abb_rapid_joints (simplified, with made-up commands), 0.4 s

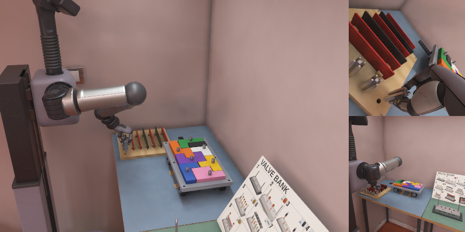R joints 99 9 54 134 -138 -84 137, 320 44 64, 0 0 -100, 100 0 0, 4, tips 13 27 104, 13 50 105, 5 37 56, -8 34 51. Torso joints 815. Base. Camera 232 -1395 873, 20 88 -42, 98 -22 1
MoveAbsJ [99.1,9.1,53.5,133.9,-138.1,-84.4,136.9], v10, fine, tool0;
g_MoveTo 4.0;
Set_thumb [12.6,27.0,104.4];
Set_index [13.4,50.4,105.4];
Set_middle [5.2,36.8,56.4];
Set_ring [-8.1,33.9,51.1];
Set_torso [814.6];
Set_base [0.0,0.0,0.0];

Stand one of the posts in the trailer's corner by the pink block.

MoveAbsJ [111.6,29.3,49.7,137.0,-136.7,-71.2,121.0], v300, fine, tool0;
g_MoveTo 0.0;
Set_thumb [13.5,33.2,102.6];
Set_index [14.2,44.4,103.5];
Set_middle [5.2,36.7,55.8];
Set_ring [-8.1,34.9,49.1];
Set_base [-0.1,0.0,0.0];
